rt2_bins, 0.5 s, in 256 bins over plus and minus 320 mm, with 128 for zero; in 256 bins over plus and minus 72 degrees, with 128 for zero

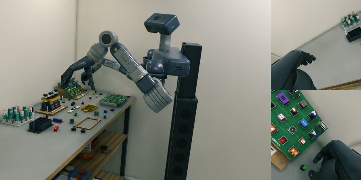R 576 -639 63, -2 -18 -98, 99 -10 -1, 9, tips 15 30 124, 15 63 125, 6 44 74, -10 40 66, -22 39 60. L 394 427 330, 0 0 -100, -100 0 0, 96, tips 15 12 123, 21 -106 124, 4 -106 125, -13 -107 122, -28 -104 102. Base. Camera 133 1589 650, 2 -97 -26, -100 -5 9

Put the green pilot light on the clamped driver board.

0 128 128 125 127 128 125 232 128 128 128 128 128 128 128 128 128 128 128 128 128 128 128 128 128 128 128 128 128 0 128 128 128 128 128 128 128 128 128 128 128 128 128 128 128 128 128 128
